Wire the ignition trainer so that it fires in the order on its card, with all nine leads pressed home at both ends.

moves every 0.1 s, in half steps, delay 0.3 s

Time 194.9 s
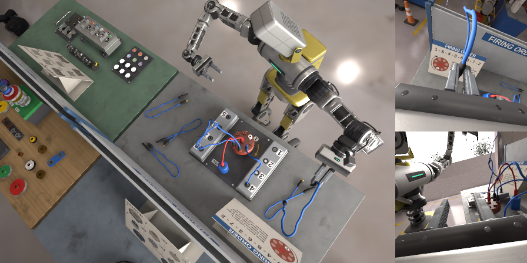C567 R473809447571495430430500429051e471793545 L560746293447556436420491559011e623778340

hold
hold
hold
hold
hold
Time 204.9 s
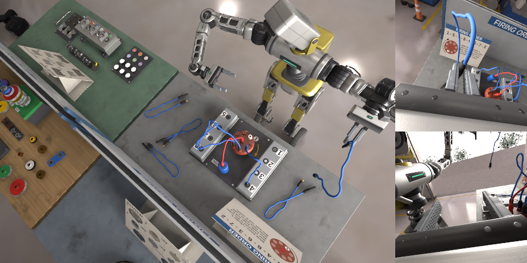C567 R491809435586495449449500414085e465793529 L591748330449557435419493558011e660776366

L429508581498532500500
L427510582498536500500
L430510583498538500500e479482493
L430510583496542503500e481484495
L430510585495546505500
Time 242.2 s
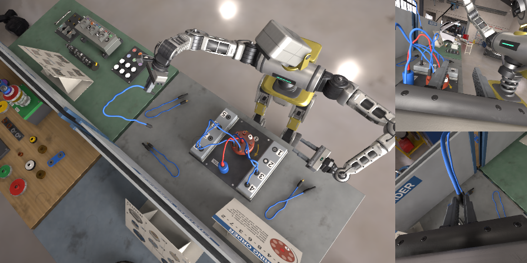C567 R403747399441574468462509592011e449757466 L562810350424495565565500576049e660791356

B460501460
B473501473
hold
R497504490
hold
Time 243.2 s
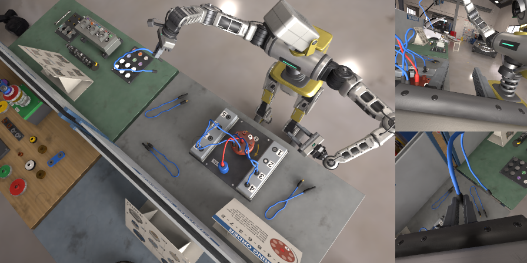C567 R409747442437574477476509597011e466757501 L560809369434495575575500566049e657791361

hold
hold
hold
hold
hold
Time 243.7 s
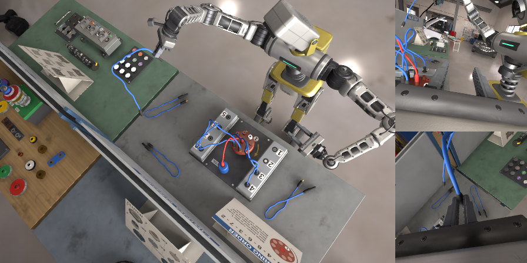C567 R409747442437574477476509597011e466757501 L560809369434495575575500566049e657791361

hold
hold
hold
hold
hold
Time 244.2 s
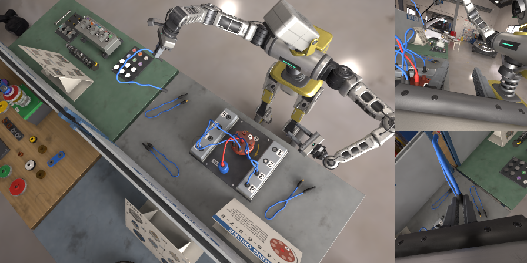C567 R409747442437574477476509597011e466757501 L560809369434495575575500566049e657791361

hold
hold
hold
hold
hold
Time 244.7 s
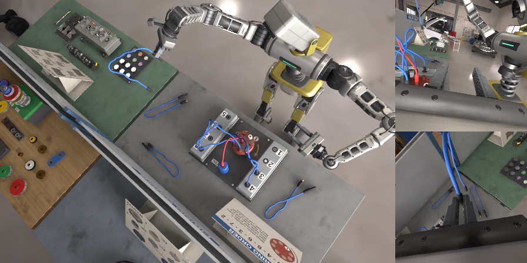C567 R409747442437574477476509597011e466757501 L560809369434495575575500566049e657791361

hold
hold
hold
hold
hold
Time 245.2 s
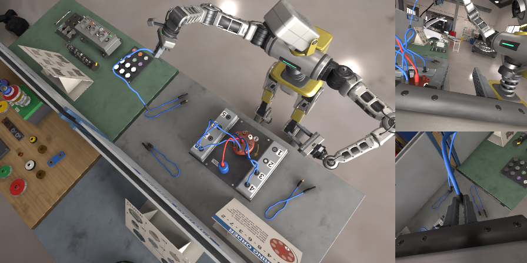C567 R409747442437574477476509597011e466757501 L560809369434495575575500566049e657791361

hold
hold
hold
hold
hold
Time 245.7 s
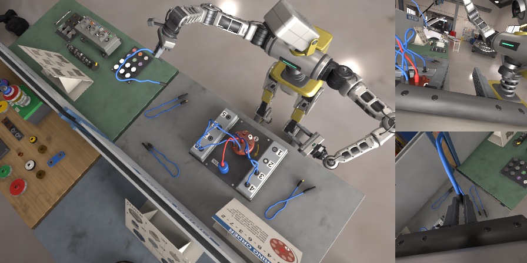C567 R409747442437574477476509597011e466757501 L560809369434495575575500566049e657791361

hold
hold
hold
hold
hold
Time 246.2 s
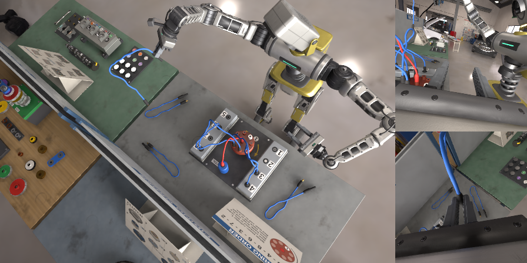C567 R409747442437574477476509597011e466757501 L560809369434495575575500566049e657791361

hold
hold
hold
hold
hold
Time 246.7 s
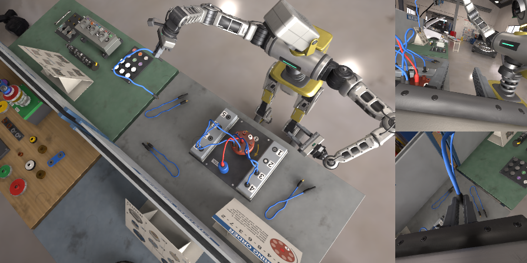C567 R409747442437574477476509597011e466757501 L560809369434495575575500566049e657791361

hold
hold
hold
hold
hold
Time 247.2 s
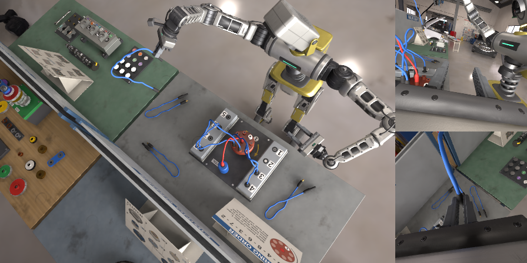C567 R409747442437574477476509597011e466757501 L560809369434495575575500566049e657791361

hold
hold
hold
hold
hold
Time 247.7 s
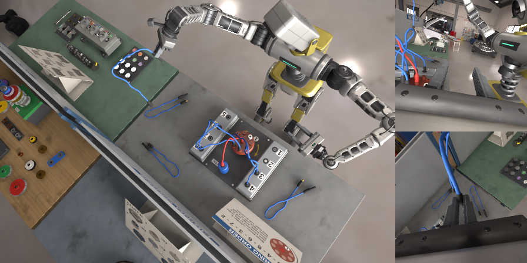C567 R409747442437574477476509597011e466757501 L560809369434495575575500566049e657791361

hold
hold
R518502499501492506500 L500500500500500500535
R540502498500482510500
R562502499498470514500
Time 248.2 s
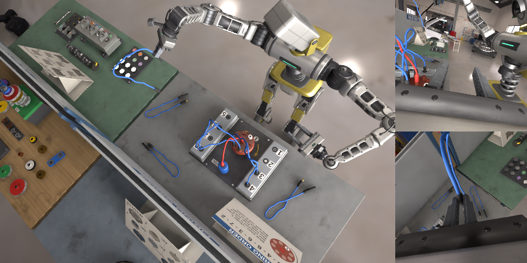C567 R409747442437574477476509597011e466757501 L560809369434495575575500566049e657791361

R579504498499462520500
R590506496497456523500
R598506495493452523500
R602506493491452522500
R601506489491452520500
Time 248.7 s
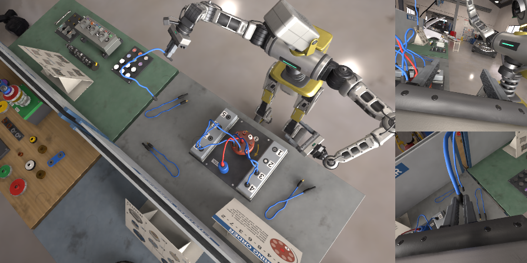C567 R425748441434564461452504587011e465763512 L560809369434495575575500566084e657791361

R602506481492450515500e508528539
R604506476492450511500
R605508470491452509500
R602510464493454505500
R599510459496456501500
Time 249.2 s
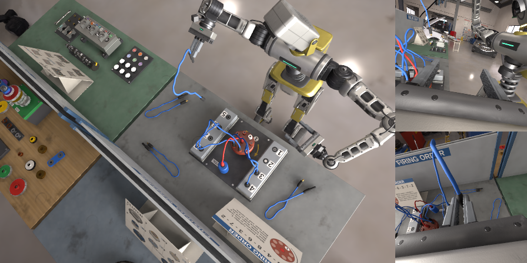C567 R453750438449548429418497557011e466773526 L560809369434495575575500566084e657791361

R598508455498458498500
R598508451500460498500e495480479
R595510447502460498500e496472470
R591510446503460495500
R589512446505462495500
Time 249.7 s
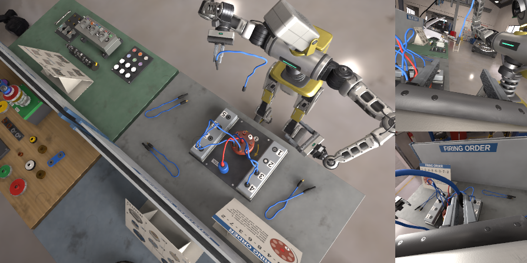C567 R481753427481544412402496519011e465775526 L560809369434495575575500566084e657791361

R583510449505466495500
R574508456504470497500
R556508467502478498500e499482464
R535504479502484498500
R517500491
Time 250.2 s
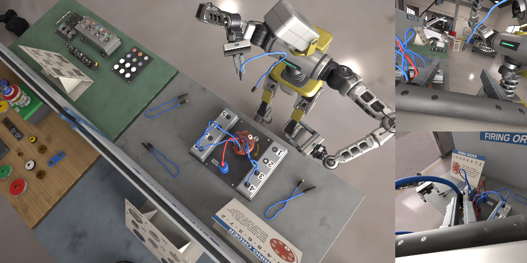C567 R505756413514548413401499484011e463767514 L560809369434495575575500566084e657791361

hold
hold
R500500500
hold
hold
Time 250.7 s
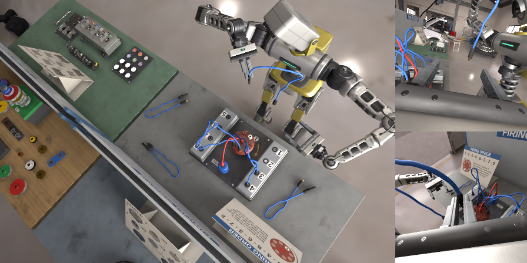C567 R512757409522548415403500474011e463764507 L560809369434495575575500566084e657791361

hold
R500500498 L500500498
hold
hold
hold
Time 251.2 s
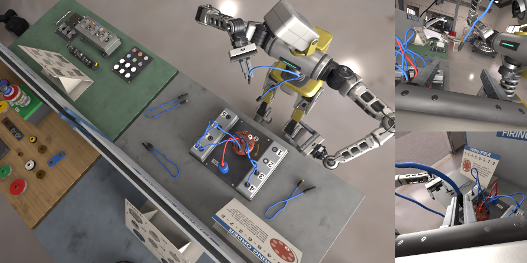C567 R512757409522548415403500475011e463764507 L560809369434495575575500566084e657791361

hold
hold
hold
hold
hold
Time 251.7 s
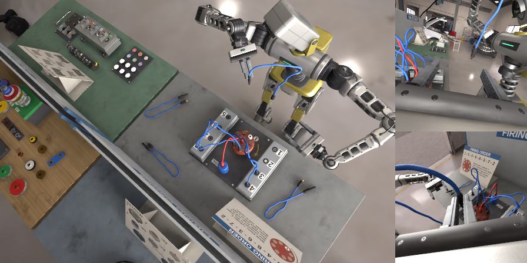C567 R512757408522548415403500475011e463764507 L560809369434495575575500566084e656791361

hold
hold
hold
hold
hold
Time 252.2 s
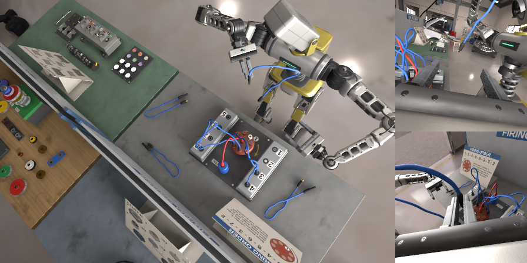C567 R512757408522548415403500475011e463764507 L560809369434495575575500566084e656791361

hold
hold
hold
hold
hold
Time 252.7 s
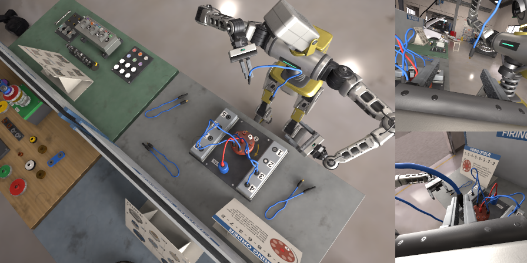C567 R512757408522548415403500475011e463764507 L560809369434495575575500566084e656791361

hold
hold
hold
hold
hold
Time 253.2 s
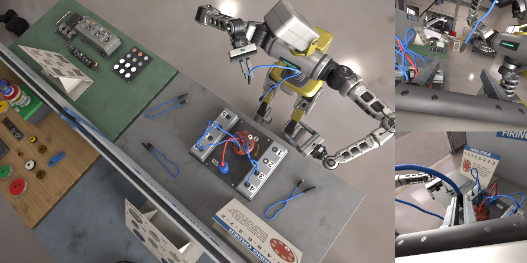C567 R512757408522548415403500475011e463764507 L560809369434495575575500566084e656791361

hold
hold
hold
hold
hold
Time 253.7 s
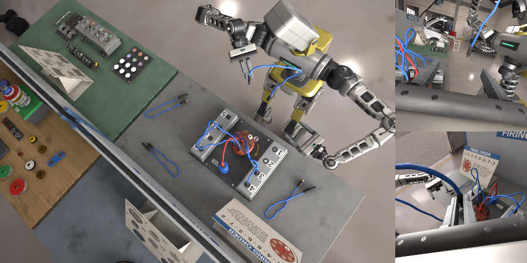C567 R512757408522548415403500475011e463764507 L560809369434495575575500566084e656791361

hold
hold
hold
L491498518496500499465
L477496538490498498500
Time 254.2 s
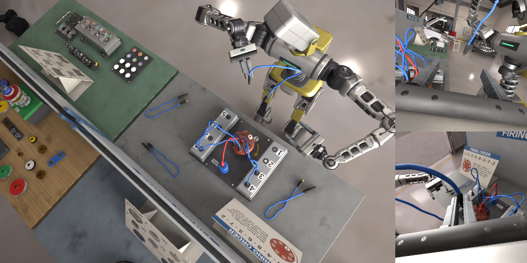C567 R512757408522548415403500475011e463764507 L560809369434495575575500566084e656791361

L466494558483496494500
L456492571479494493500
L451492580475494494500
L450492582475494494500e480476491
L451492580477494493500e476466487
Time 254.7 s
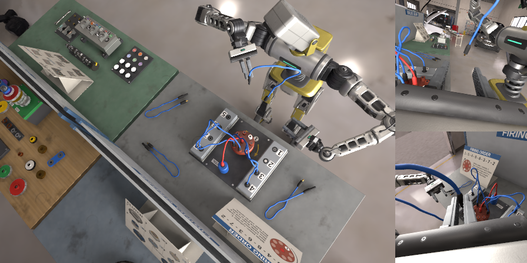C567 R512757408522548415403500475011e463764507 L554808379433504574574504567049e657791361

L456492571479494493500
L466494554483494494500
L477496536489496496500
L491498518494498499500
hold
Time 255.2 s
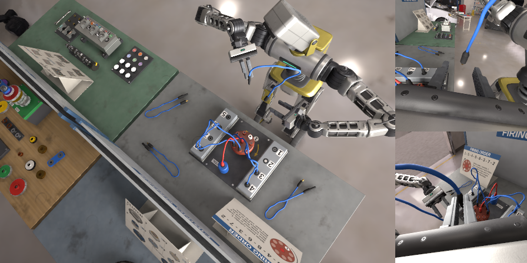C567 R512757408522548415403500475011e463764507 L541806400430524567571515569049e652784359

L500500500
hold
L498500502
L492504511502502498500
L485510520
R498500500 L480512525
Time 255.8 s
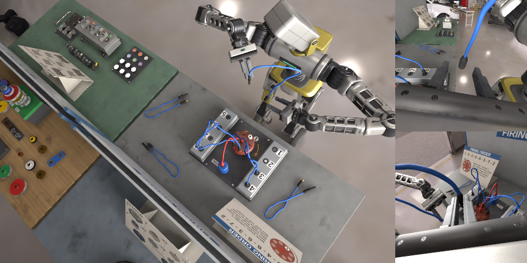C567 R512757408522548415403500475011e463764507 L539806403429527565570517569049e649781358

L478512526500502500500
L479510523
L482506517
L491504509
hold
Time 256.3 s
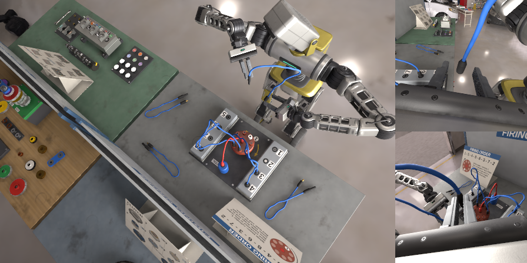C567 R512757409522548415403500475011e463764507 L535808409431527567572516568049e642780355

hold
L500500500500500500460
L500500500500500500460
L500500500500500500460
L500500500500500500484
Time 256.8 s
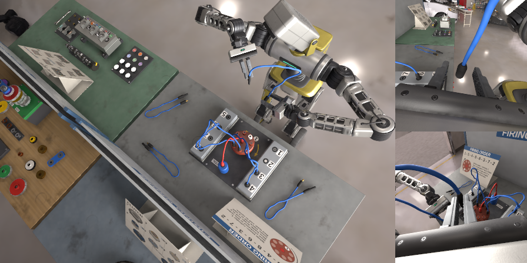C567 R512757408522548415403500475011e463764507 L532809411431527567572516568049e638780353

R500502500 L500500498500498500500
R497518494 L497506490500494498500
R494540487502502500500 L493514481499488496500
R489564477504506499500 L489522469501480494500
R484584472504508501500e493514497 L486528460501472492500
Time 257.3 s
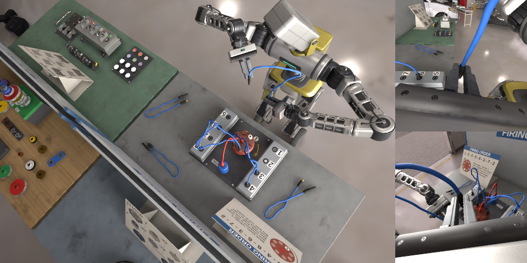C567 R512758408522548415403500475011e463765507 L532809411430528566571516569011e638780353

R483592470504508501500 L483532452501468492500
R483596470504508499500 L482536448500466490500
R483600470 L482538446500464490500
R486600472500504500500 L482538446500462490500
R486600476500504500500e490532485 L484538448502462490500
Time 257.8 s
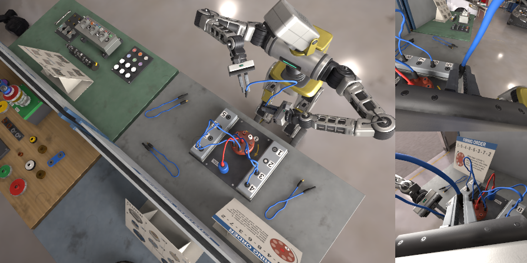C567 R508778401517552416402500480011e461769506 L529817400418532548554511584010e640778354

R486600476500504500500e489534483 L486538446504464489500
R483600480498502498500e490544489 L486538446504464489500
R481598485496502499500 L484536448503466491500e472502492
R480592491496502501500 L487532455503470493500
R481584495496502501500 L490528463505474493500
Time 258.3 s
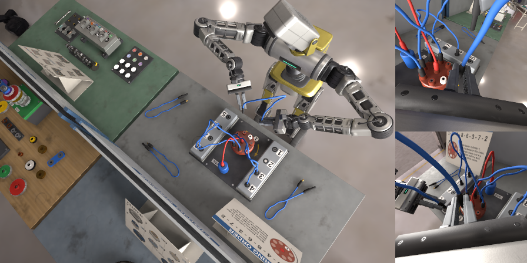C567 R504804394514552416401501484011e457778501 L524826387411539522525505597010e636775354

R486564498496502501500 L494520471503480495500
R490542500 L495512481502488498500
R494520501 L499506490502494498500
R498506500
hold
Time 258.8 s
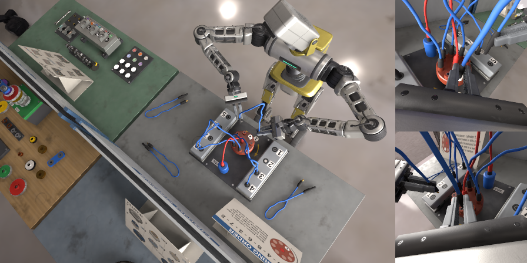C567 R499829392513549414401501485011e456792501 L521835374411545498498500600010e629776352

hold
R483488496498506502500 L492502503
R461478496496512503500 L485504506
R432480504490512503500 L477506510
R411486515485508506500 L471506510
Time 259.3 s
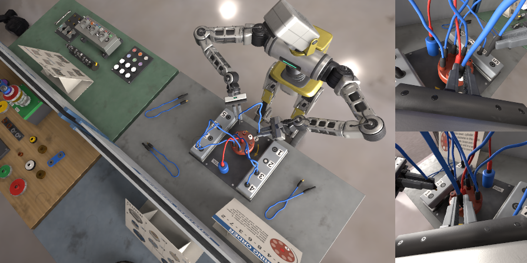C567 R498830392512549414401500486011e456794501 L521835374411546497496500600010e628775352

R403492525479504507500 L463508512
R399498527477502508500 L460508514500500498500
R399504527477500508500 L456510515
R399506527477498508500 L452510517502500498500
R402514521481494507500 L452512517501500496500
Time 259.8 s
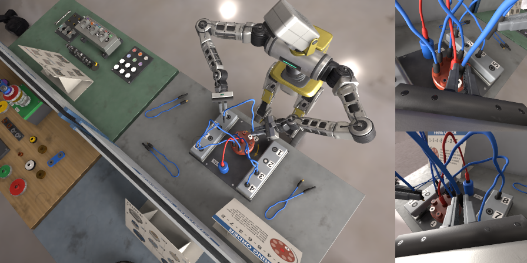C567 R477826395503537407400494494011e458794514 L513837376411546497497500600010e619776351

R410524506486492504500 L454512517501498496500
R444542474504488497500 L460510514
R485562444519484493500 L467512509500500498500
R518562429529484492500e476458384 L475514506
R534560432533486493500e488450382 L481514507
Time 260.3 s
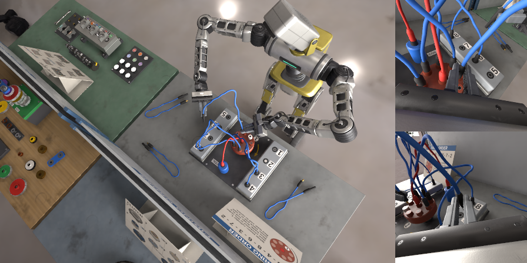C567 R451831399506522403401488491011e460795521 L500841381413549497496499600010e602776352

R532548447528490496500e498468403 L490516503498498500500
R523540464518492497500 L496518501
R511534480510496497500 L498516500
R505532493 L500514500
R504518499
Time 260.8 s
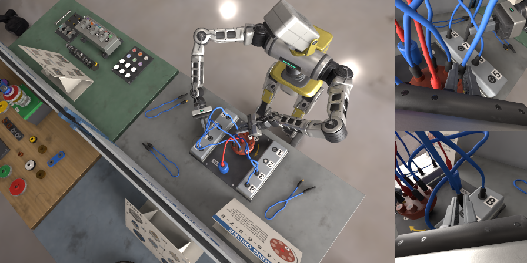C567 R456847383521544413403498475011e456785493 L494845383413550496495500600013e594778353

hold
R500500500
hold
L500502500
R500504502 L500504502
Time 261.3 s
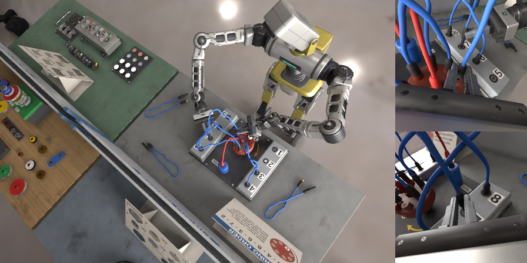C567 R457852381523546414403500474014e456788488 L494847383413550496495500600015e593781353

R500508502 L500508502
R500514502 L500512500
R500518500 L500512500
R500522500 L500512500
R500520500 L500512500
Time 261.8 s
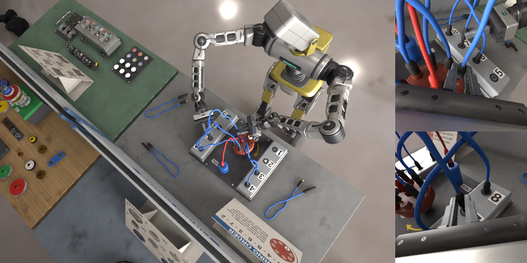C567 R457854381523546414403500474015e456788488 L494848383413550496495500600015e593781353

R500522500 L500518500
R500524500 L500520500
R500528500 L500520500
R500528500 L498524500
R500534498 L498530500
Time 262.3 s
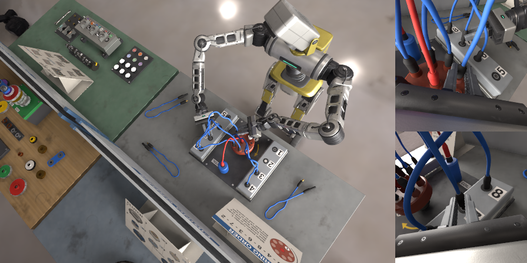C567 R457859381523546414403500474016e456793487 L494851383413549495495501600015e593785353

R500542498 L498532500
R500538498 L498532500
R500534498 L498536500
R500536500
R500534500
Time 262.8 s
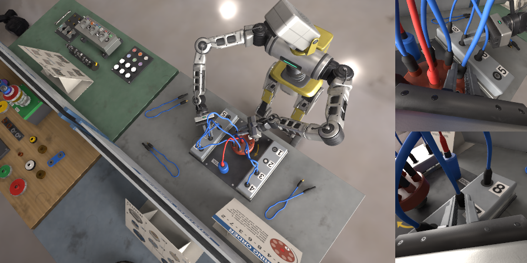C567 R457862381523545413403500474016e456797487 L494852383412548495495501600015e593787352

R500528500 L498528500
R500520500 L498520500
R500512500 L498514500
R500508500 L500508500
R500506500 L500506500
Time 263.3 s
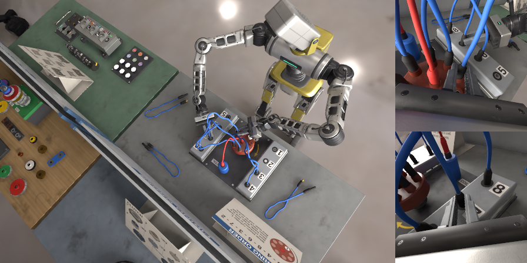C567 R457863381523544413403499474016e456799487 L494852383412547495495501600015e593788352

hold
hold
L500500500500500500500
hold
hold
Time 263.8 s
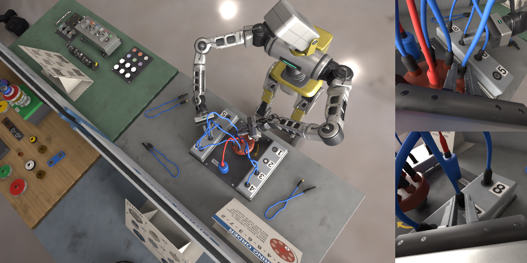C567 R457862381523545414403500474016e456797487 L494852383413549496495500600015e593786352

hold
R500506500502498502511 L500500500500500500511
hold
R500502500502500500500
hold
R499498506 L506498499
R494490517 L518492499502500498500
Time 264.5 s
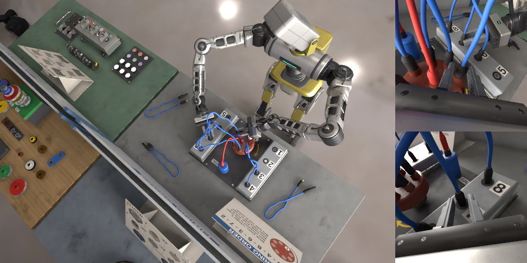C567 R457863381523546414404500473027e456797487 L494852383413549496495500600026e593786352

R490482528500502500500 L531484501
R485478535500506500500 L539478502500502500500
R475482532502514498503 L544472497502508502524
R457490523503528495500 L553466492507516505500
R444496515505540491500 L563460486509524507500
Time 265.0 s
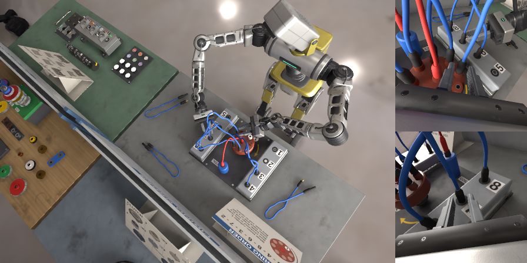C567 R456860386522546414403500475027e455795490 L499850383413550496495500600026e596784352

R439502511505546491500 L572454483513532506500
R439508509505550491500 L580448482513536508500
R441512511507552491500 L582446480512536514500
R444512515507552491500 L584446479511538519500
R446514516505552491500 L586446477510536523500
